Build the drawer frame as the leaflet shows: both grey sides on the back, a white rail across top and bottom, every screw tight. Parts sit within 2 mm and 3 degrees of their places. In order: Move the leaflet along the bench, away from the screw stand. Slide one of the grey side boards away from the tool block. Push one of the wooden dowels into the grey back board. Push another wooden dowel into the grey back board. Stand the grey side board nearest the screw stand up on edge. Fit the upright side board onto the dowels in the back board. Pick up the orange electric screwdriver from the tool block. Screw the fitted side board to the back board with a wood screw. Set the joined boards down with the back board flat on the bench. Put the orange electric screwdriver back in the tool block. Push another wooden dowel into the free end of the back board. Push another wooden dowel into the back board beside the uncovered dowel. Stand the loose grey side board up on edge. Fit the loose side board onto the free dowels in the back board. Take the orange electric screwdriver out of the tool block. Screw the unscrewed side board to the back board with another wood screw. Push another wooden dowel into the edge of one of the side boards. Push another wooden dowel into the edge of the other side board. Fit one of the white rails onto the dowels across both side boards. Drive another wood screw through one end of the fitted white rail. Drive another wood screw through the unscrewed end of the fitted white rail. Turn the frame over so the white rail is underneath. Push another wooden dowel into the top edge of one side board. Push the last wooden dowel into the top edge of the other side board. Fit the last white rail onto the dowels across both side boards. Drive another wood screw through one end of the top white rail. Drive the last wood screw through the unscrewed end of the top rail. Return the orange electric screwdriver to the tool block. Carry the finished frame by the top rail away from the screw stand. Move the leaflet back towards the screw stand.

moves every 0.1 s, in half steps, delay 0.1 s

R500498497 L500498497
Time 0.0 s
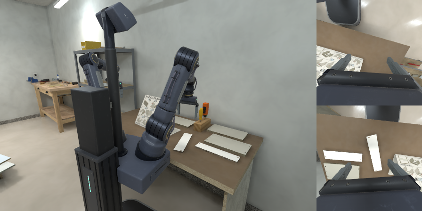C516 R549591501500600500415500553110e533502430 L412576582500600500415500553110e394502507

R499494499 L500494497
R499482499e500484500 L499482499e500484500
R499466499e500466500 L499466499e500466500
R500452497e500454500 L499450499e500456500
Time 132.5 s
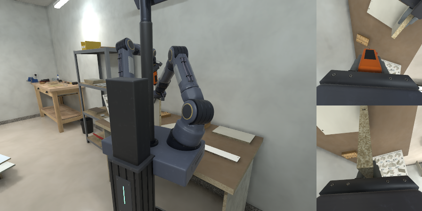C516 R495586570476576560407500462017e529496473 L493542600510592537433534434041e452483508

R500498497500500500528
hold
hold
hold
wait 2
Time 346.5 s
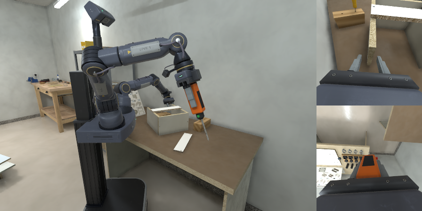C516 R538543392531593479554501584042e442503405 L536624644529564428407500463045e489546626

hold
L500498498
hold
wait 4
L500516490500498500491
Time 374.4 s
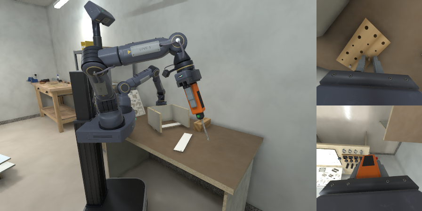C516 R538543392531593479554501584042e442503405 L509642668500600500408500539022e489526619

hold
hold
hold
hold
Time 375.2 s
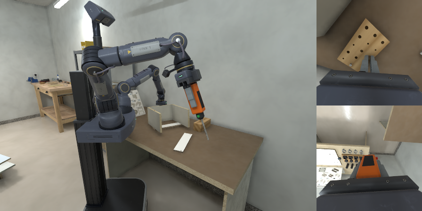C516 R538543393531593479554501584042e442503405 L509639669500600501408500539006e489525618

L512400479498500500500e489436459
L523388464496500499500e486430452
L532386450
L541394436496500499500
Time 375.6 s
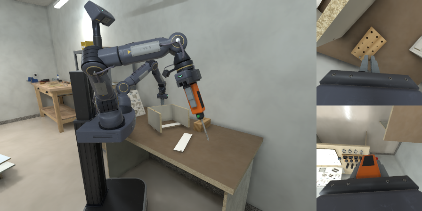C516 R538543392531593478554501584042e442502405 L513618663501600499408501539007e486512611

L549408426496500499500
L558422416496500499500
L564434406496500499500
L568450399496500499500
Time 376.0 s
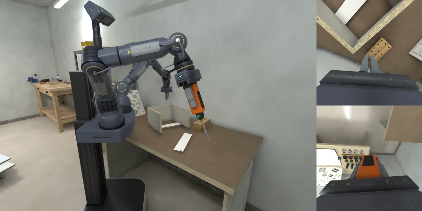C516 R538543392531593478554501584042e442502405 L524599647502600497408503539006e483499598

L572464397496500499500
L573480392496500499500
L573496392496500499500
L568514399496500499500
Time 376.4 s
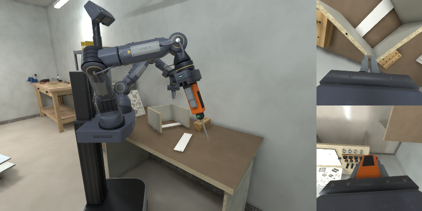C516 R538543392531593479554501584042e442502405 L540593624502600494408504539006e484496587

L564526406495502497500e535530456
L546530431
L529524455498500498500
L512514481
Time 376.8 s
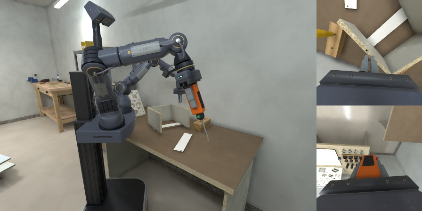C516 R538543392531593479554501584042e442503405 L552598607503600492408506539006e491501577

L503504495
hold
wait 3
L497500505
hold
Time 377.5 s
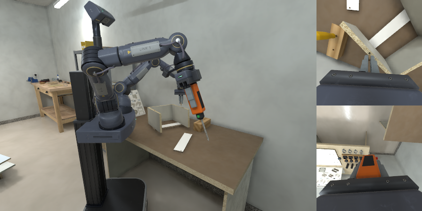C516 R538543392531593479554501584042e442503405 L554599605503600491408506539006e492502577

hold
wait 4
L497508497
L496516493
L496518493
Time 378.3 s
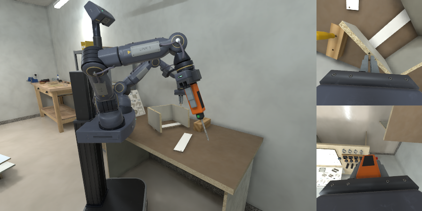C516 R538543392531593479554501584042e442503405 L553600605503600491408506539006e492502577

L497518497
L496520501
L497520503
L496524501
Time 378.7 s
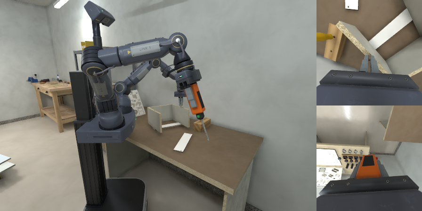C516 R538543392531593479554501584042e442503405 L553604604504600491408507539006e493504576

L496528501
hold
L495520503
hold
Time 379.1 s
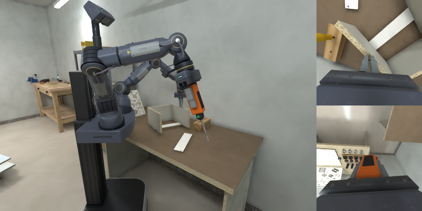C516 R538543392531593479554501584042e442503405 L553605604504600491408507539006e494505577

hold
L497508503
L496500501500500502510
L498498500
hold
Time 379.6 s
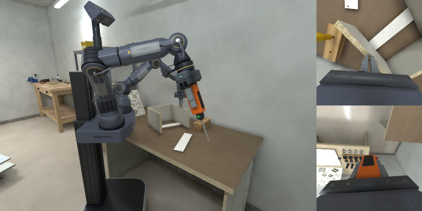C516 R538543392531593479554501584042e443503405 L553606604503600491408507539006e494505577

hold
L496494501
L497480503
L497466505
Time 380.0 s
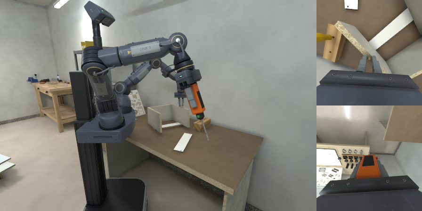C516 R538543392531593479554501584042e442503405 L553605604503600491408506539016e494505576

L497472505
hold
hold
L498500502500500498484
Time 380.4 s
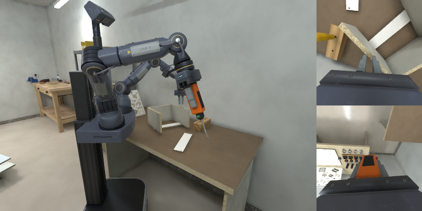C516 R538543392531593479554501584042e442503406 L553600604503600491408506539016e492502576

hold
hold
hold
hold
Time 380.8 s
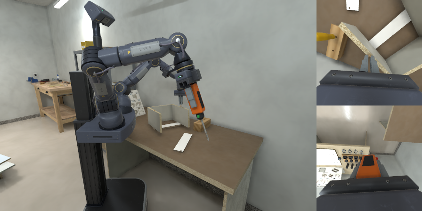C516 R538543392531593479554501584042e442503405 L553601604504600491408507539000e492502577

hold
L496502501
L496514501
L496526501
L497534503
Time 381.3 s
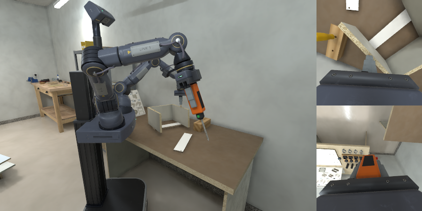C516 R538543392531593479554501584042e442503405 L553602604504600491408507539000e492503577

L495544503
L493554508
L492558510
L490554512
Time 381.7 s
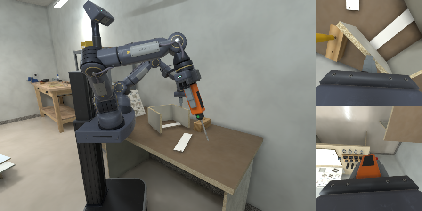C516 R538543392531593479554501584042e443503405 L553604603506599491408509539000e493504577

hold
hold
L490520510
L492490510503500505540
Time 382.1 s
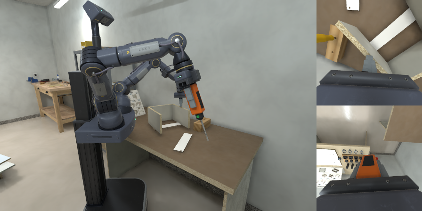C516 R537543392531593479554501584042e443503405 L554606603506599490409510539000e494505578

L496458499503506503540
L500428482504518499540
L497428460505542497540e474464475
L500452443505562497540
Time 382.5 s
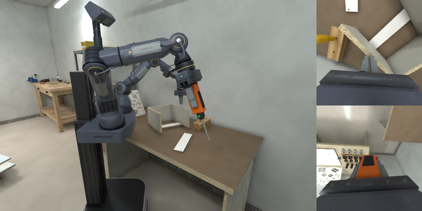C516 R538543393531593479554501584042e443503406 L553598603504600491411507545012e490501577

L502472432505570497540
L504482425503574495540
L502492424503574495529
L502498422503576495500
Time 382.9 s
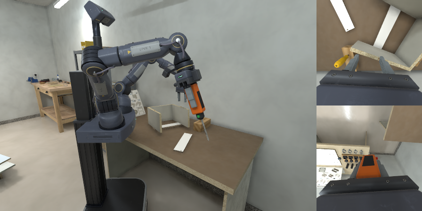C516 R538543392531593479554501584042e442503405 L554591589503600493442507581069e486496572

L500504422503574497500
L500510424503572497500
L502518426503572495500
L503522428503574495500
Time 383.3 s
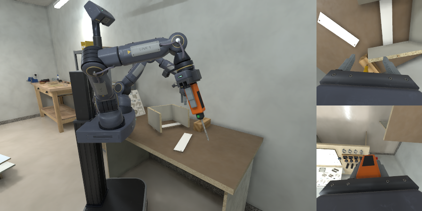C516 R538543392531593479554501584042e442503405 L555591572502600495494505600084e485495569

L501528430503574497500e517518476
L501534430502576498500e521522475
L500542434502574498500
L501544440503574497500
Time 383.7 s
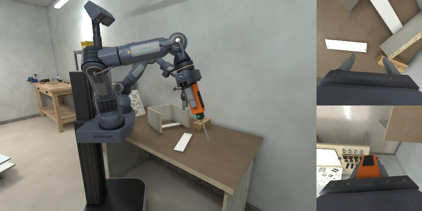C516 R538543392531593479554501584042e442503405 L556597557502600496547503588084e488498564

L502550442503574497500
L500554445502574500500
L500560451502574500500
L499562457502574498500
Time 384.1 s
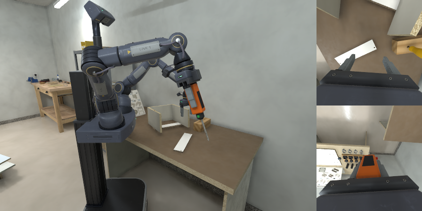C516 R538543392531593479554501584042e442502405 L557608544501600498586501551084e494504560

L500566463502574498500
L499568467502574500500
L500570473502570500500
L499566476502568500500
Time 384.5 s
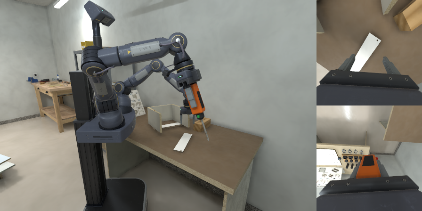C516 R538543392531593479554501584042e442502405 L557622535500600499600500499084e500514558

L498550482500552500500
L499532488500536500500
L499516494500518500500
hold
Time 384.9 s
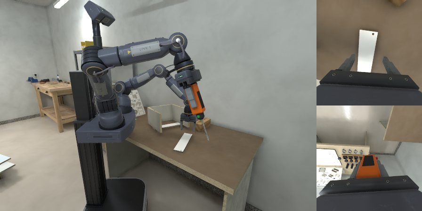C516 R538543392531593479554501584042e442502405 L557633531500600500592500461084e505523557

hold
hold
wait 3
L484508485500500498500
L472520467
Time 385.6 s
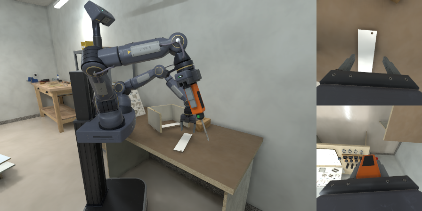C516 R538543392531593479554501584042e442502405 L557634530500600500591500459084e505523557

L463530453
L460534449
L467540460500498500500
L479546478
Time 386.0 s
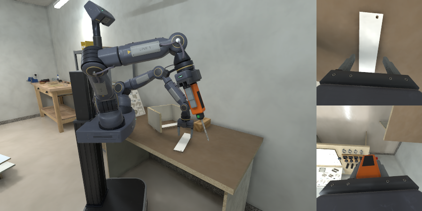C516 R538543392531593479554501584042e442502405 L550641520500600500591500459084e504525550

L490546490
L495538497
L498522502
hold
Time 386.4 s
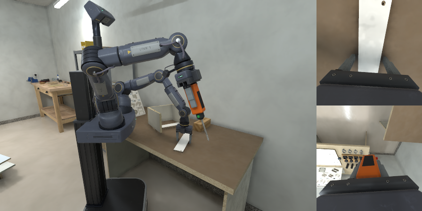C516 R538543392531593479554501584042e442502405 L548650518500600500592500460084e506531547

hold
L498498500500500498460
L498498500500500498460
L498498502500500500460
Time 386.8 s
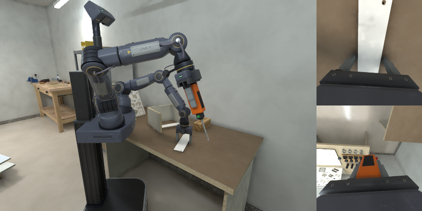C516 R538543392531593479554501584042e442502406 L548650518501600500592499460081e506532546

L498498502500500500460
L498498502500500500490
L497498503500500500490
L498498502500500500490
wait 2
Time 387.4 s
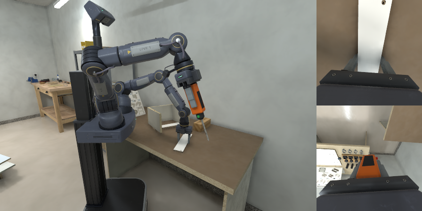C516 R538543392531593479554501584042e442502405 L548650518501600500592500460065e506532546

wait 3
L498470500e491480498
L497440503500498500500e484456503
L494416510498488500500e478438513
L486406521498474500500
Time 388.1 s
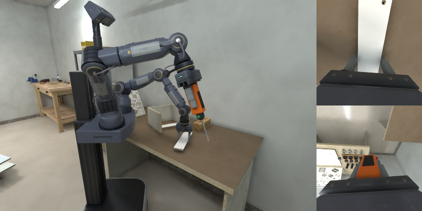C516 R538543392531593479554501584042e442503406 L548644518501600500592499460065e504527547

L480394539498454500500
L471392555498438500500
L463392567496428501500
L457402577496424501500
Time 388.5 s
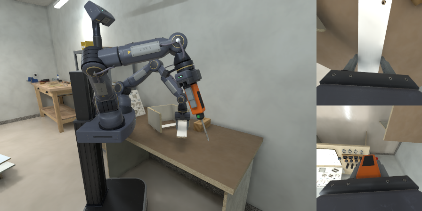C516 R538543392531593479554501584042e442503406 L544624525501600499600499490065e495509552

L453414586497426503500
L449424595497426503500
L447434604497426503500
L443444606497426503500
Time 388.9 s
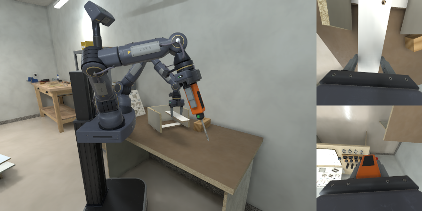C516 R538543392531593479554501584042e442503405 L535605542502600496590500544065e481491563

L442458611497426505500e434458543
L439466614497426505500
L439476615497426505500
L438484620497426503500
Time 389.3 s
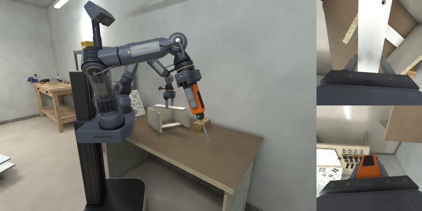C516 R538543392531593479554501584042e442503405 L523595565502600494554504584065e466482574

L436496620497426505500
L437506618497426505500
L441518615497426505500
L445526606497432505500
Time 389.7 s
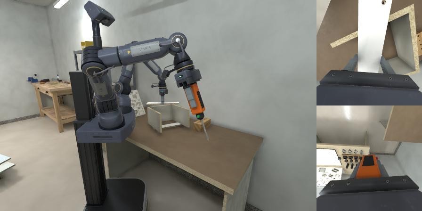C516 R538543392531593479554501584042e442503405 L510594589503600492502508600065e455479584

L458524579499450504500
L469520554499466504500
L485510526500484502500
L496502509500494500500
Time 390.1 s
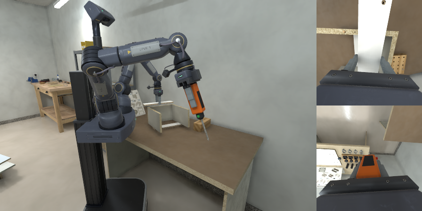C516 R538543392531593479554501584042e442503405 L500599606503600491464509593065e455480589

L498498502
hold
hold
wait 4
L516500490
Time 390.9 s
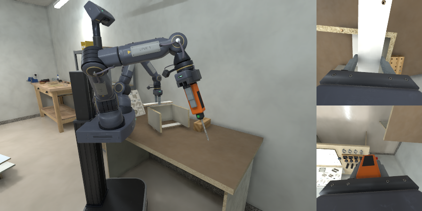C516 R538543392531593479554501584042e442503405 L500600607503600491461509592065e456480589

L535500480
L547500471e539510473
L551500471
L551500471
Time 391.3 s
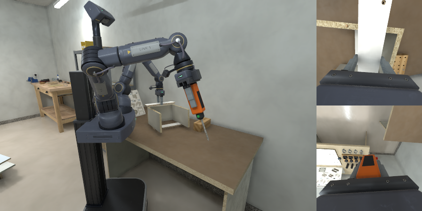C516 R538543392531593479554501584042e442503405 L506600604503600492461509592065e461481586

L551500471
L547504471
L542508477
L525514484
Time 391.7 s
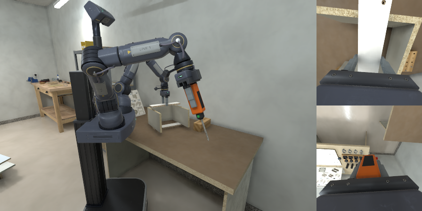C516 R538543392531593479554501584042e442503405 L517601597502600492461509592065e468484581

L509518494
L500514500
hold
hold
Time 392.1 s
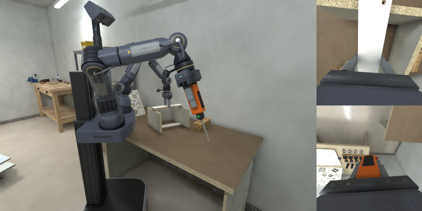C516 R538543392531593479554501584042e442503405 L521604595503600492461509592065e473486580

L498498500
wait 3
L500498500
hold
hold
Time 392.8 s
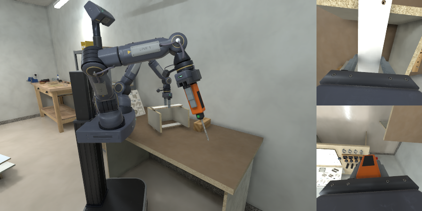C516 R538543392531593479554501584042e442503405 L521604595503600492461509592065e473486580

hold
L495504503
L495508505
L495512505
L497514503
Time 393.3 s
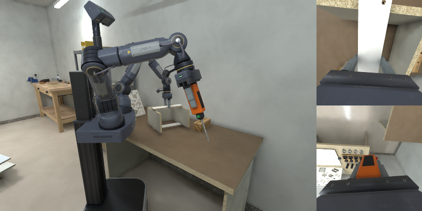C516 R538543392531593479554501584042e442503405 L521605595503600491461509592065e473487580

L494510501
hold
hold
L494516501
L494524501
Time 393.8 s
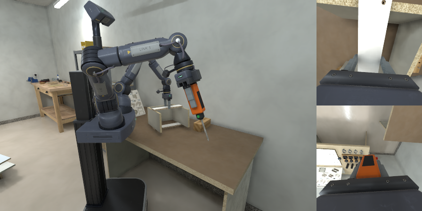C516 R538543392531593479554501584042e442503405 L521606595504600491461509592065e474487580

L494524501
hold
hold
hold
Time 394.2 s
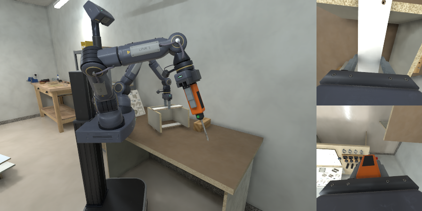C516 R538543392531593479554501584042e443503405 L521607595503600492461509592065e475488580

L496512501
L498502498500500500519
L500500498
hold
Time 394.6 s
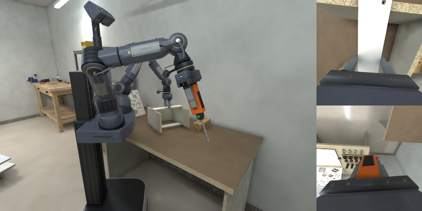C516 R538543392531593479554501584042e443503405 L521607595503600492461509592065e474488580

L498500500
hold
hold
L498494502
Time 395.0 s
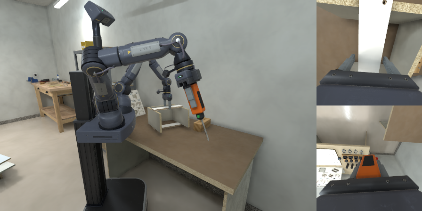C516 R538543392531593479554501584042e442503405 L521607595503600492461509592084e474487580

L497474505
L498450509
L497430525502500500500
L498420546504498499500
